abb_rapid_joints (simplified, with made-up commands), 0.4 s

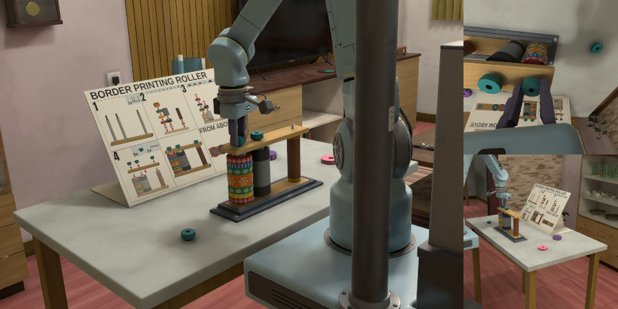R joints 40 15 49 133 -29 45 -7, 397 18 174, 0 0 -100, -31 95 0, 27. Torso joints 498. Base. Camera -436 779 489, 71 -64 -30, -68 -73 -5
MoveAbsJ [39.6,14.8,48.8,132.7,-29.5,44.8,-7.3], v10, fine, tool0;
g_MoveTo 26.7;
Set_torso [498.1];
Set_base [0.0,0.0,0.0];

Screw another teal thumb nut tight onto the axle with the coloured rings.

MoveAbsJ [28.6,14.1,35.8,130.6,-24.6,44.9,37.4], v150, fine, tool0;
g_MoveTo 18.0;
Set_base [0.1,0.2,0.0];
